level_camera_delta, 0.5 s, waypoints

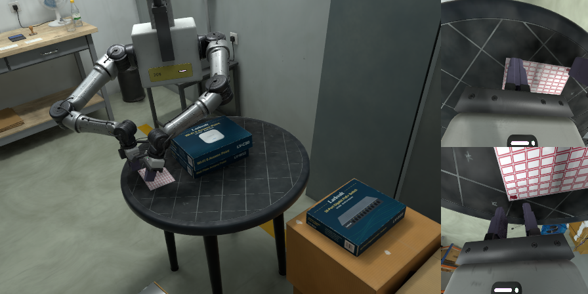R -465 943 1373, 0 100 0, 49 0 -87, 32. L -379 935 1259, -37 91 -21, -49 1 87, 0. Base. Camera 1724, -5 54 84, 100 9 0

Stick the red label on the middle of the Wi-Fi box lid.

R501505498500500500491 L500506500500500500501 B500500500
